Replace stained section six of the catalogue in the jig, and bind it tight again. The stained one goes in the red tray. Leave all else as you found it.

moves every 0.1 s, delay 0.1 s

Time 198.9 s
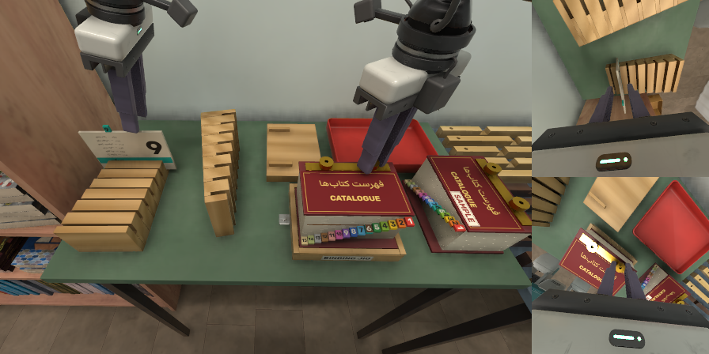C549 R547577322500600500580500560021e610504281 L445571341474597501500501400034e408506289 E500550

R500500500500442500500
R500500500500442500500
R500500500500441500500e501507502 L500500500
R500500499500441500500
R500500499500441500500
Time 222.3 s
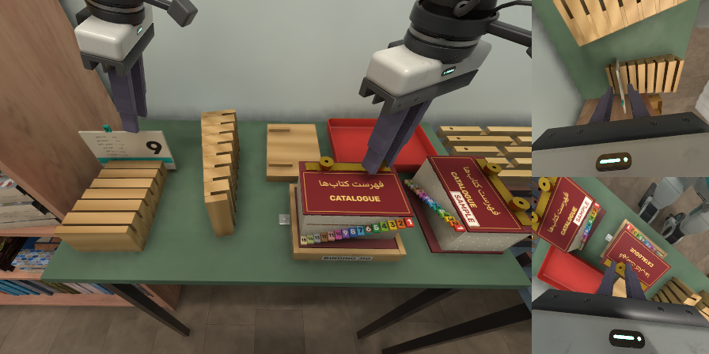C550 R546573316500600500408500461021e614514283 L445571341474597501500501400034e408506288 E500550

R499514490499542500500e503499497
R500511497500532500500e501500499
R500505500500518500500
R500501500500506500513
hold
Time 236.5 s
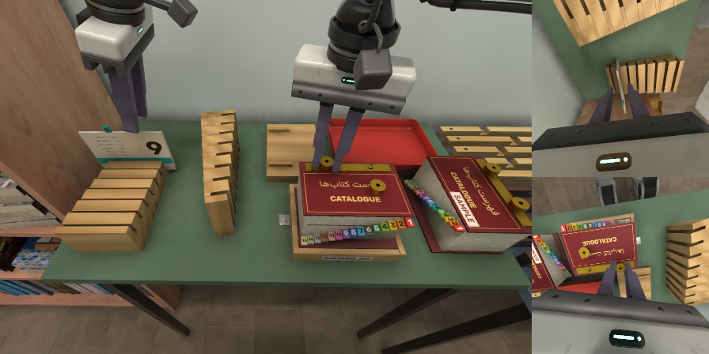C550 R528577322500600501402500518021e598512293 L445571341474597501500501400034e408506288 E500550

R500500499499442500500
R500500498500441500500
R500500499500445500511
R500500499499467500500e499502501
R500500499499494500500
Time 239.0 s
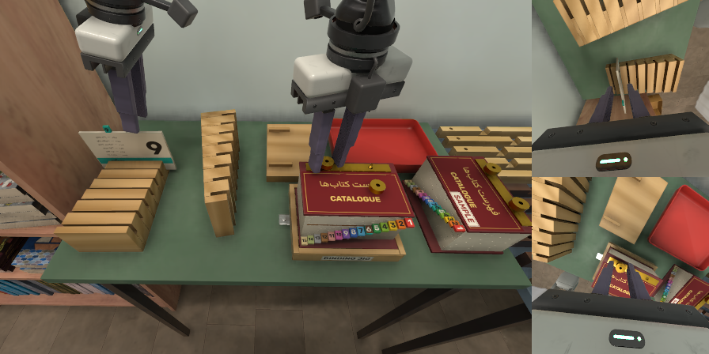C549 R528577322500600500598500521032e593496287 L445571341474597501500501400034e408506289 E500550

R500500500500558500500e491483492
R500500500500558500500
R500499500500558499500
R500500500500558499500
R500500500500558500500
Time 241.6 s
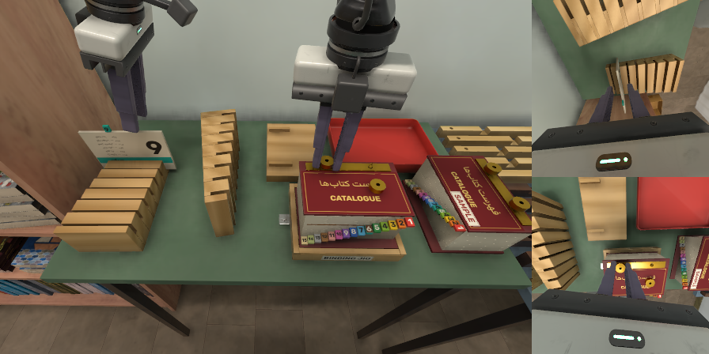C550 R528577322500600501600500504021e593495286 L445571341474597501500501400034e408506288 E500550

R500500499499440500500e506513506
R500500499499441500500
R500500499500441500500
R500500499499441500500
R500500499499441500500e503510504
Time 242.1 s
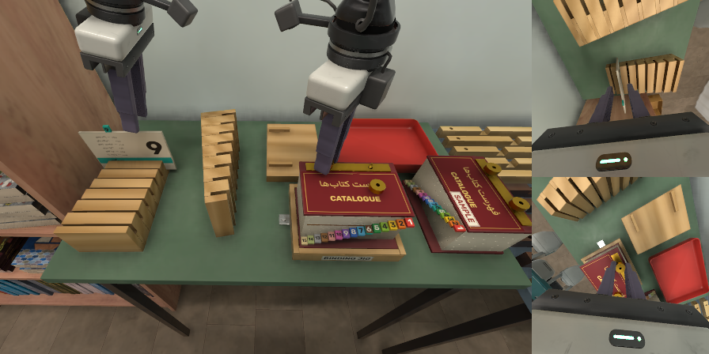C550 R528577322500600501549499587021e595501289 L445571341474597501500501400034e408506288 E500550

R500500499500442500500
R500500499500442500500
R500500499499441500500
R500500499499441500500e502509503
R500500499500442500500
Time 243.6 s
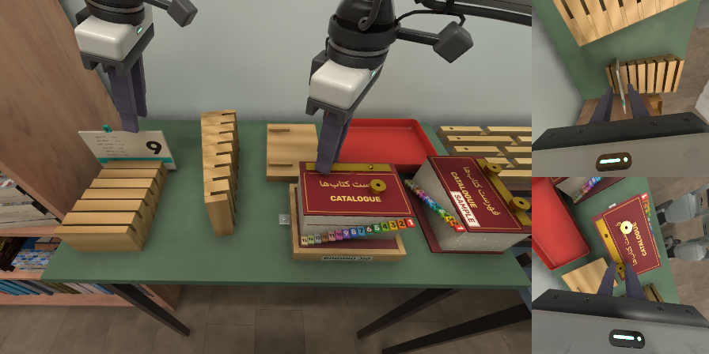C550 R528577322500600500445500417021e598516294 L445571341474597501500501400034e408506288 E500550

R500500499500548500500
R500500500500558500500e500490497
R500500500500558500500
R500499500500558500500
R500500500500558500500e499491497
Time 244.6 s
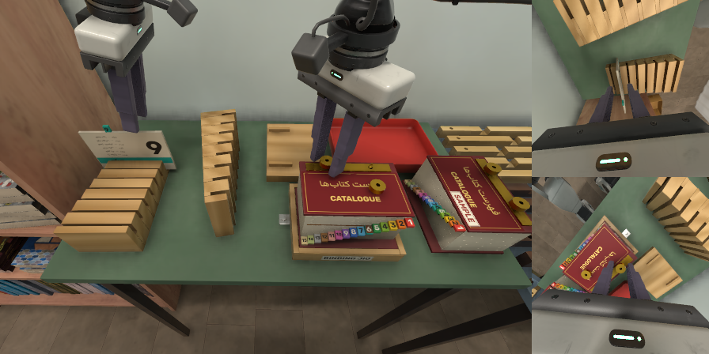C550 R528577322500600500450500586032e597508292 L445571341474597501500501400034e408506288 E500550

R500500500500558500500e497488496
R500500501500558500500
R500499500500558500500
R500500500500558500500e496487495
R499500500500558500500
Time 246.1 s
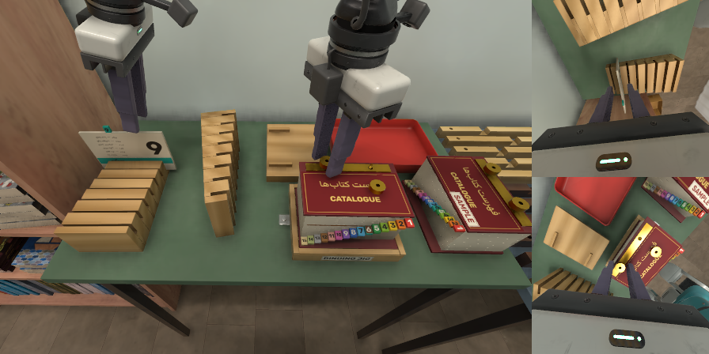C550 R528577322500600500532500405032e588487282 L445571342474597501500501400034e408506289 E500550

R500500500500558499500
R500500500500554499468
R500500500500535500500
R500500500500513501500e494495495
R500500500500503500500
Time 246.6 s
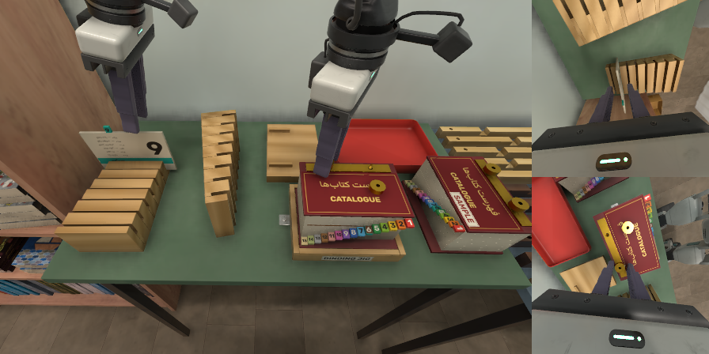C549 R528577322500600500448500414028e580479277 L445571342474597501500501400034e408506289 E500550

hold
hold
hold
hold
R500500499500474500500
R500500499500449500500
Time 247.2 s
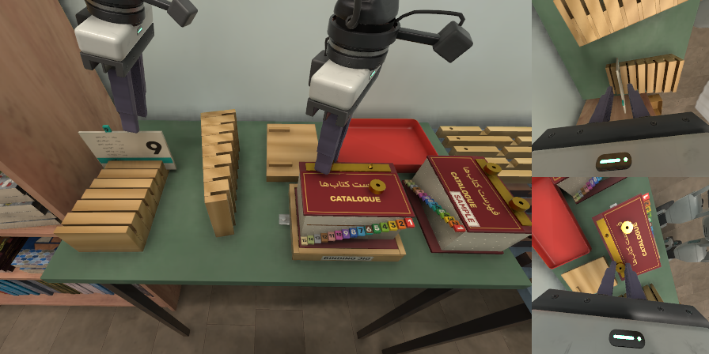C550 R528577322500600500447500415021e579478276 L445571341474597501500501400034e408506288 E500550

R500500499499442500500
R500500499499441500500
R500500499500441500500
R500500499500441500500
R500500499499441500500
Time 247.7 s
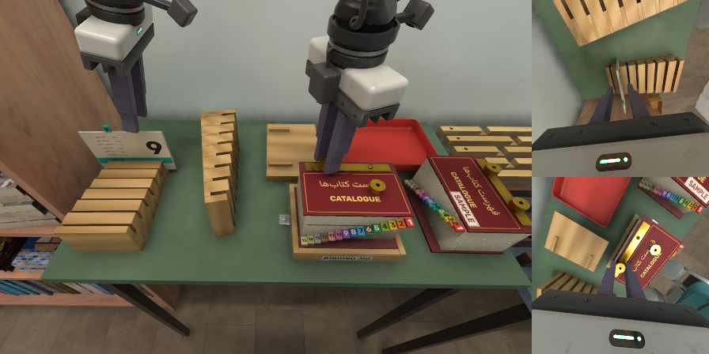C550 R528577322500600500547500412021e588486282 L445571341474597501500501400034e408506288 E500550

R500500499499441500500e509514507
R500500499500441500500
R500500499500441500500
R500500499499441500500
R500500499499441500500e506513506
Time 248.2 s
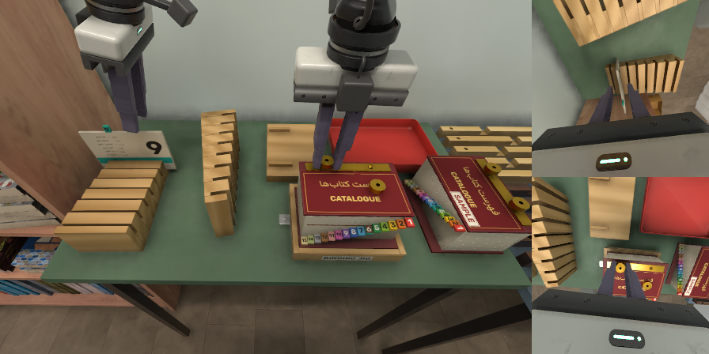C550 R528577322500600501600500505021e593495286 L445571341474597501500501400034e408506288 E500550

R500500499500442500500
R500500499500442500500
R500500499499441500500
R500500499499441500500e503511504
R500500499500442500500
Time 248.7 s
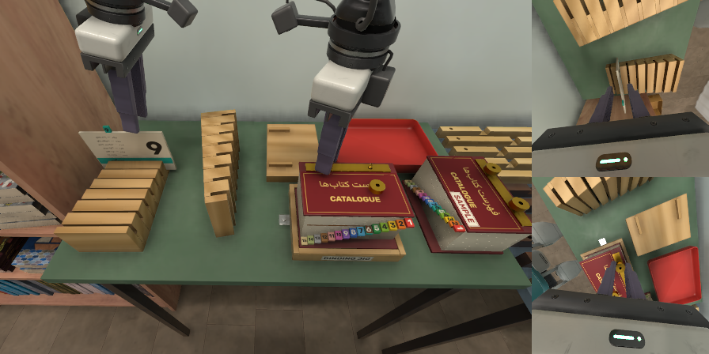C550 R528577322500600500539500592021e596503290 L445571341474597501500501400034e408506288 E500550

R500499499500442500500
R500500499499441500500e502510504
R500500499499441500500
R500500499500442500500
R500500499500442500500
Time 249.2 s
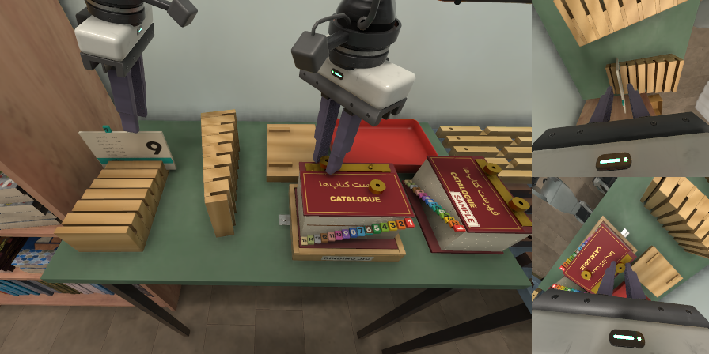C550 R528577322500600500434500575021e597508292 L445571341474597501500501400034e408506288 E500550

R500500499499441500500e499507503
R500500499499441500500
R500500499500442500500
R500500499500442500500
R500500499500441500500e500506502
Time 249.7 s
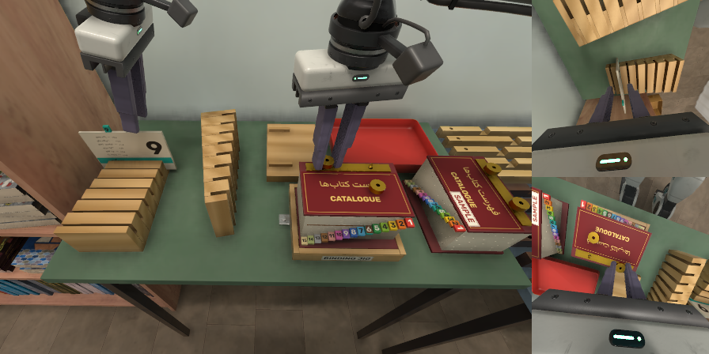C550 R528577322500600500404500474021e598514293 L445571341474597501500501400034e408506288 E500550

R500500499500445500500
R500500499500467500500
R500500499500489500500
hold
hold
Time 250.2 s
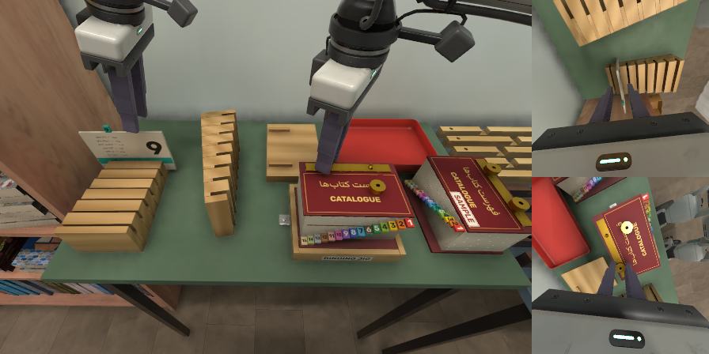C550 R528577322500600501448500415021e598517294 L445571341474597501500501400034e408506288 E500550

R500497499
R500495499
hold
hold
hold
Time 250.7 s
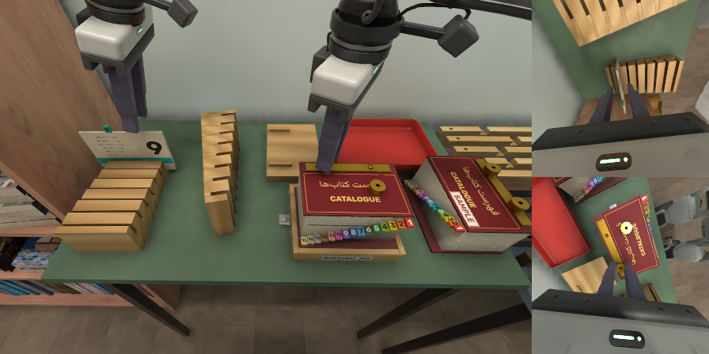C549 R528575322500600500448500415021e598516294 L445571342474597501500501400034e408506289 E500550

hold
R500495499500513500500
R500490495500527500500
R500492486500538500500
R501498478499546500500e507488492
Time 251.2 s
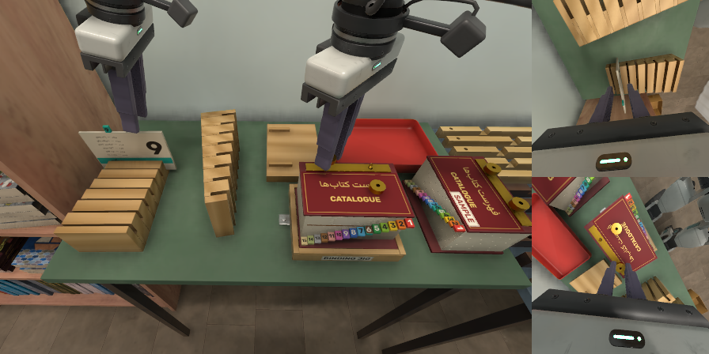C550 R528573320500600501426500433021e598515293 L445571341474597501500501400034e408506289 E500550

R501507478499549500500e506490493
R501513483499548500500e505495495
R500513490499542500500
R500510497500532500500
R500505500500518500500
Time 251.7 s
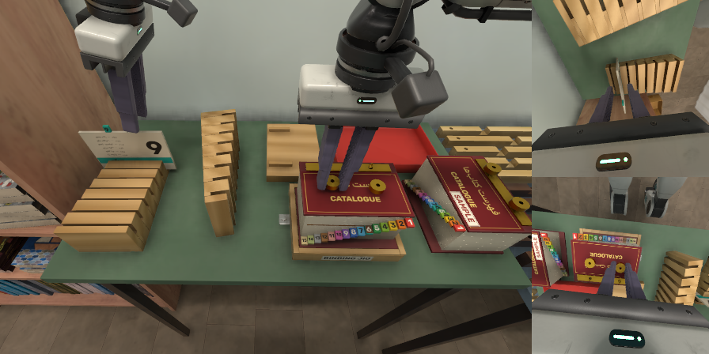C549 R529578311500600500401500516021e601510290 L445571341474597501500501400034e408506289 E500550

R500502500500506500513
R500500500
hold
hold
hold
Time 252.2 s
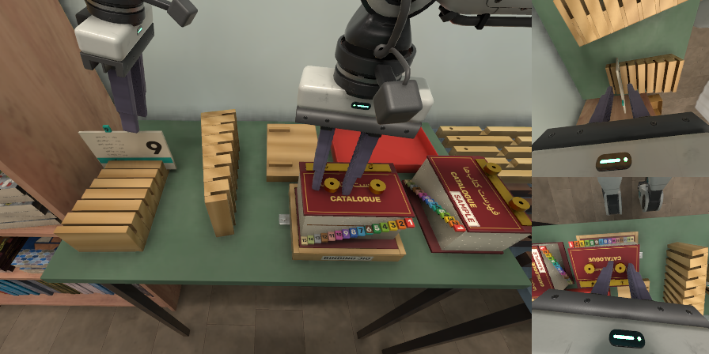C549 R529578311500600500402500521034e601510290 L445571342474597501500501400034e408506289 E500550

hold
R500495500500514500500
R500489500500530500540
R503487500500543500540e502486493
R508490501500552500540e505484490
R513495502500555500540e509488488
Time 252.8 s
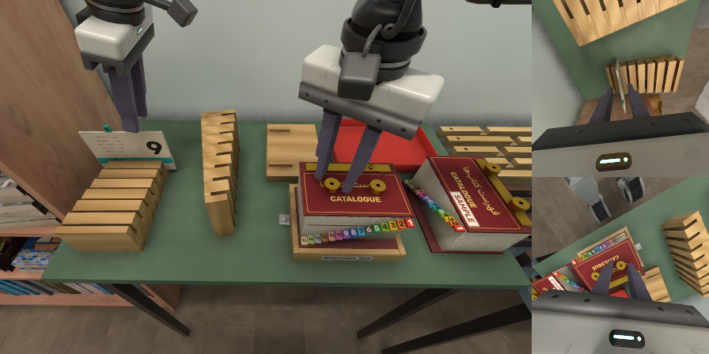C549 R530574311500600500432500574050e602505288 L445571342474597501500501400034e408506289 E500550

R516500501500554500540e511492488
R516503501500547500540
R513502501500536500525
R507501501500520500500
hold
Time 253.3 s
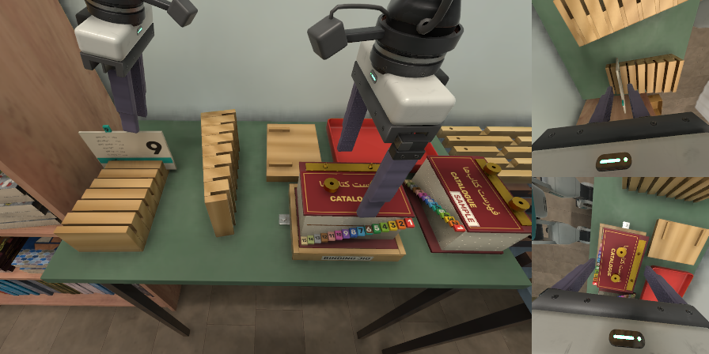C549 R537574312500600500500500600116e606503283 L445571342474597501500501400034e408506289 E500550

hold
R500506500
R500512499
R501513499
R501511500
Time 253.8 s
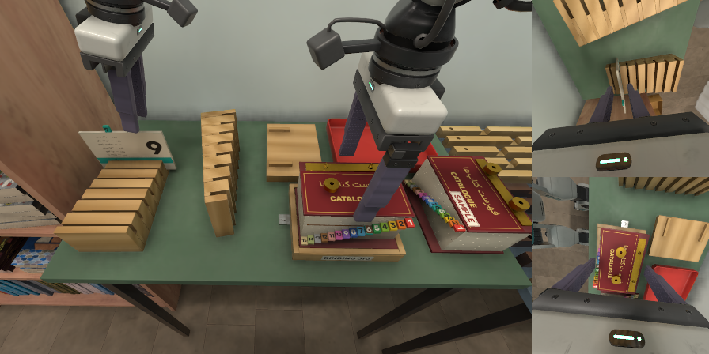C549 R537577312500600500502500600116e607504283 L445571341474597501500501400034e408506289 E500550

R500507500
hold
hold
R500500500500500500496
hold
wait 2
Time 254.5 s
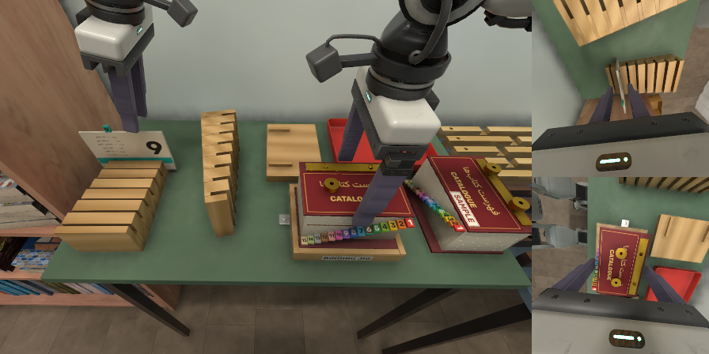C549 R538580312500600500502500600116e607505284 L445571341474597501500501400034e408506289 E500550

R500500500500500500496
hold
R500500500500500500496
hold
R500500500500500500496
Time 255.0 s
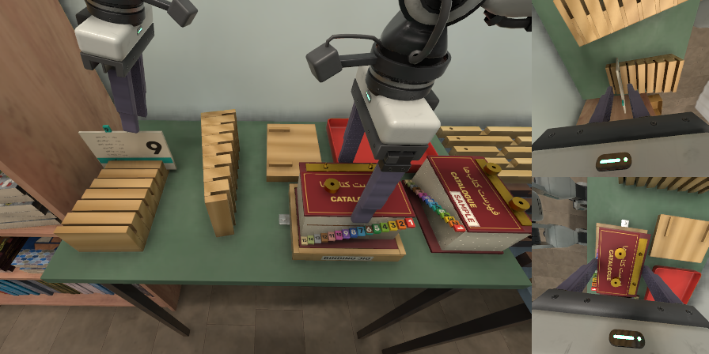C550 R538580312500600500502500600105e607505284 L445571341474597501500501400034e408506288 E500550

hold
R500500500500500500496
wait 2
R500497500
R500494500
R500489500
R500486500
R500488500
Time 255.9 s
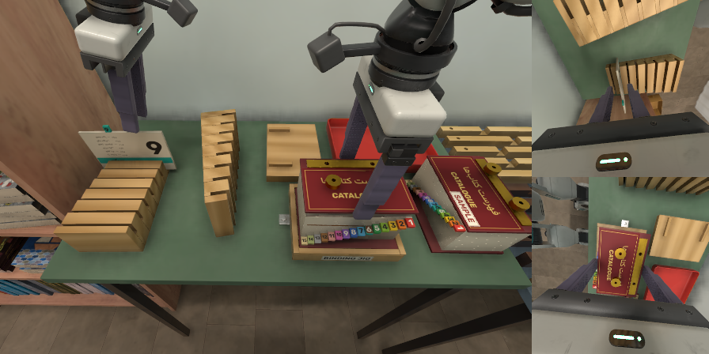C550 R538577312500600500502500600105e607504284 L445571341474597501500501400034e408506288 E500550

R500492500
R500496500
Re499496499
hold
hold
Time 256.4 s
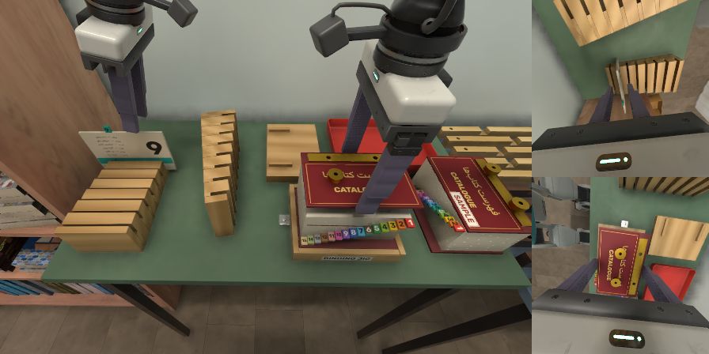C550 R538574312500600500502500600105e607503283 L445571341474597501500501400034e408506289 E500550

R497497504500492500500
R495495511500483500500
R491496520500475500500
R487497527500470500500
R485497532501468500500
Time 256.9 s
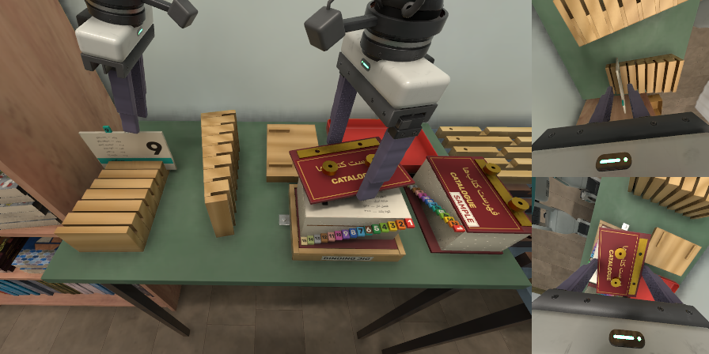C549 R534572318500600500472500596105e604504286 L445571341474597501500501400034e408506289 E500550

R485498533501467500500e477505515
R485499532501467500500e475505514
R485500533501467500500e475507514
R485500533501467500500e474509514
R485500532501467500500e472509513
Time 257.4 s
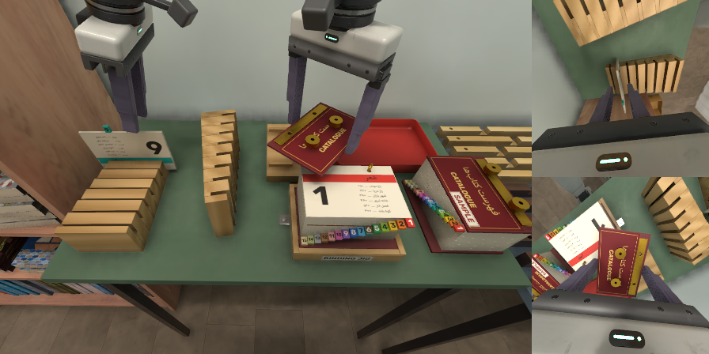C550 R526572336500600499421500561105e590508295 L445571342474597501500501400034e408506288 E500550

R485502533501467500500e470509511
R485503533501468500500e468509510
R485506532501473500500
R486510530501479501500
R490519522501489500500
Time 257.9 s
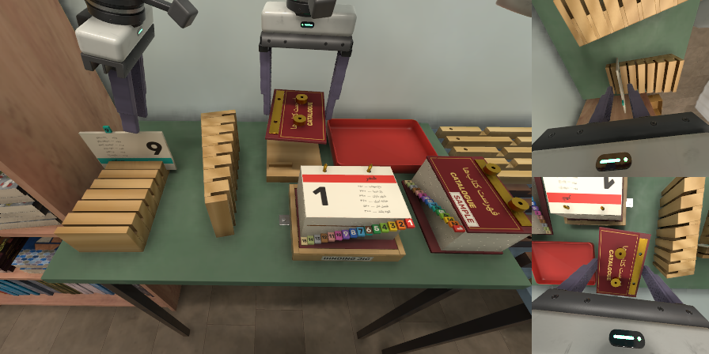C549 R517574354500600499400500508105e572514301 L445571341474597501500501400034e408506289 E500550

R495528512501497500500
R498533505
R500534502
R500531500
R500527500
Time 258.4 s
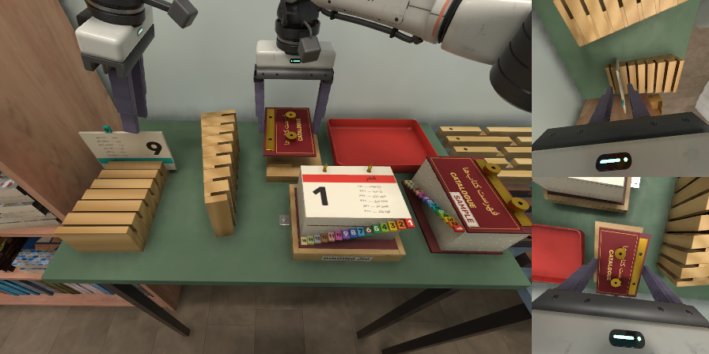C549 R515591359500600500400500502105e566523303 L445571341474597501500501400034e408506289 E500550

R500518500
R500509500
R500503500
R500501499500500500510
R500501499500500500509
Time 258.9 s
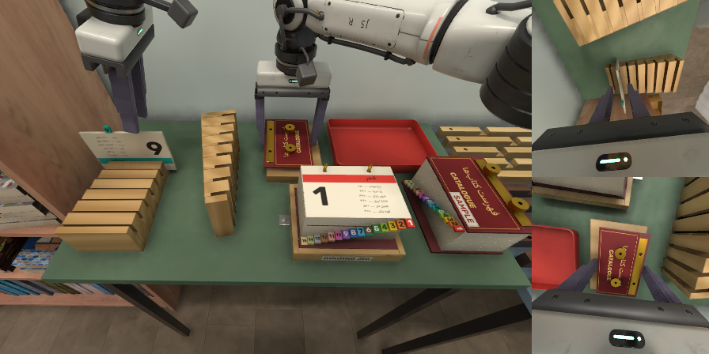C549 R515598359500600500400500502105e567527304 L445571342474597501500501400034e408506289 E500550

hold
R500501500
hold
hold
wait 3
R500494500
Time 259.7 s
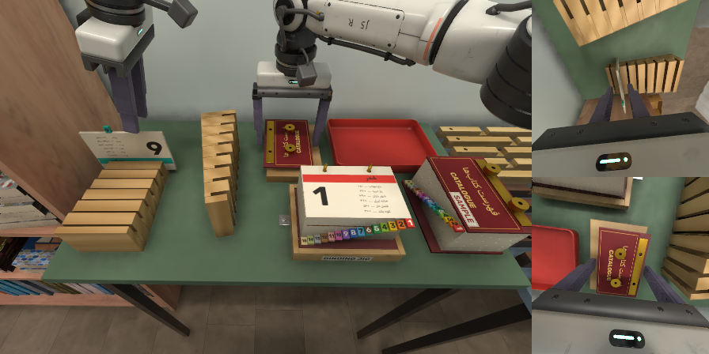C549 R515598359500600500400500502114e567527304 L445571341474597501500501400034e408506289 E500550

R500487500
R500476500
R500467499
R501461496
R504460491500501500500
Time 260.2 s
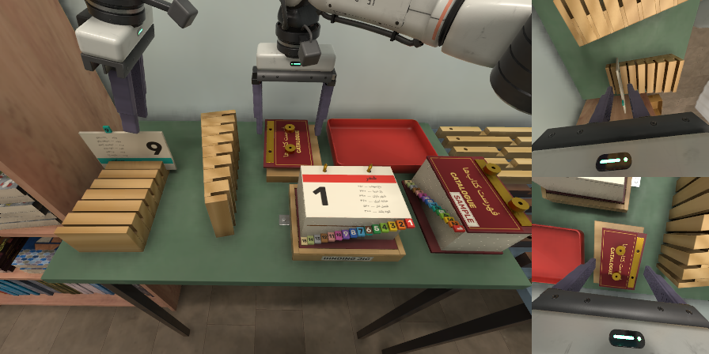C549 R515588359500600500400500502114e566522303 L445571341474597501500501400034e408506289 E500550

R510467479500510500500
R515477468499520500500e534479490
R518487462499529500500
R519493460499536500500
R519497458499539500500
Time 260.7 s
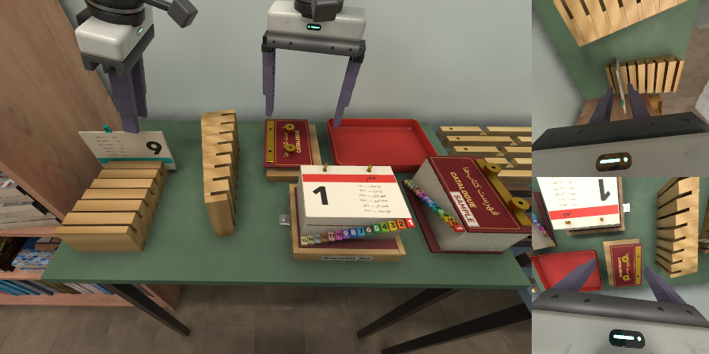C549 R521572346500600501404500530114e580511299 L445571342474597501500501400034e408506289 E500550

R519499458499540500500
R519501458499540500500
R519502459499540500500e529489480
R518502461498540500500e525489480
R516503466498538500500e522492482
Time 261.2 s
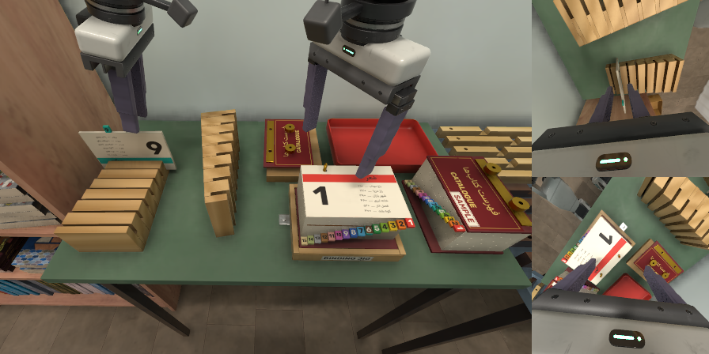C549 R532572323500600501451499587114e599505289 L445571341474597501500501400034e408506289 E500550

R511504476499532500500e515495487
R506504486499525500500e508496492
R502502493499514500500
hold
hold
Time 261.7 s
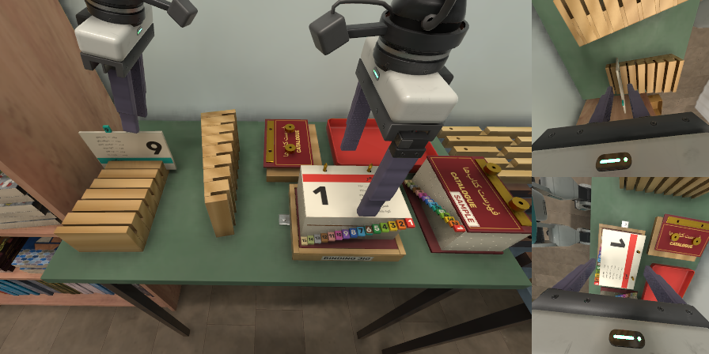C549 R537573312500600500501500600114e607502283 L445571342474597501500501400034e408506289 E500550

hold
R500504500 L500504500
R499509500 L501510500
R499516500 L501517500500499500500
R500521500500499500500 L501522501500499500496e501506503
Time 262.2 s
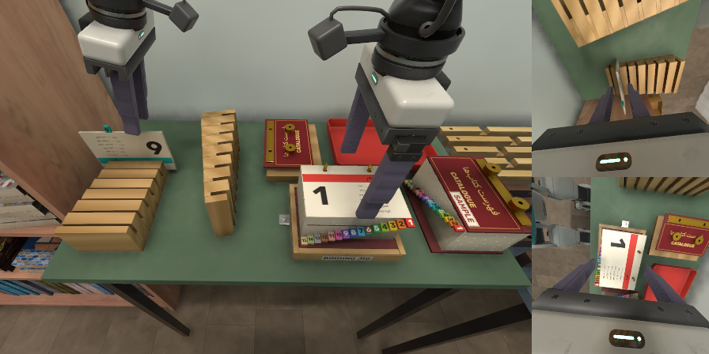C549 R537576312500600500502500600114e606504284 L445574341474597501500501400034e408508289 E500550

R500523500 L501525501
R500521500 L502523501
R500515499 L501518500
R500509500 L500512500500499500496
L500506500
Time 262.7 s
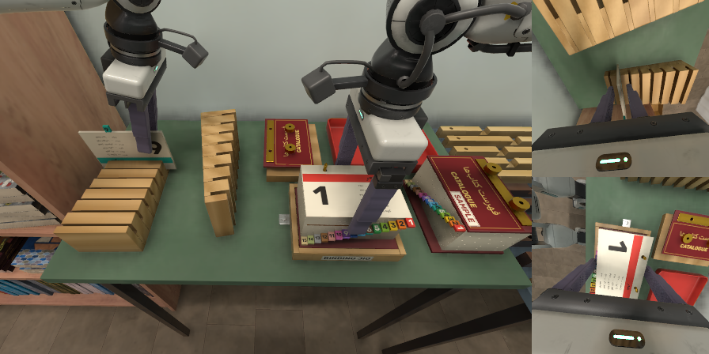C550 R537586311500600500501500600114e607507285 L446585342474597500501501400030e408511291 E500550

L501502500500500500496
hold
R500500500500500500496 L500499500500500500496
hold
L500500500500500500496
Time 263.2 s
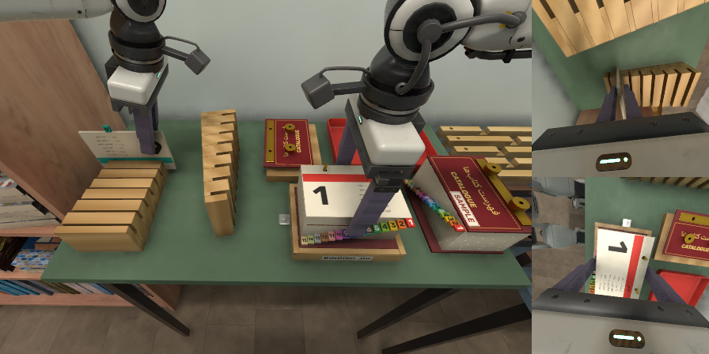C549 R537587311500600500501500600114e607508286 L446586342474597500502501400018e408512291 E500550

L500500500
L500500500500500500496
R500500500500500500496
L500500500500500500497
R500500500500500500496
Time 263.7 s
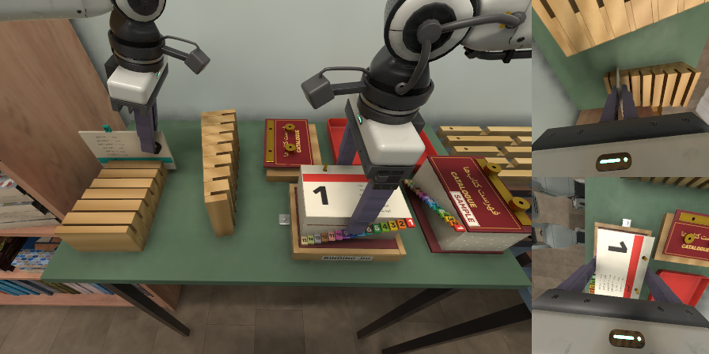C549 R537587311500600500501500600106e607508286 L446586342474597500502501400009e408512291 E500550

L500500500500500500497
R500500499500500500496
hold
L500500500500500500506
hold
hold
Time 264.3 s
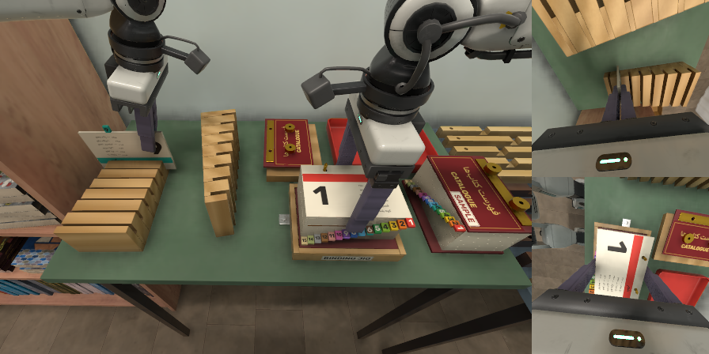C550 R537587312500600500501500600103e607508286 L446586342474597500502501400005e408512291 E500550

hold
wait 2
R500497499 L500497500
R500492499 L500493500
R500484499 L500485500
R500479499 L500479500
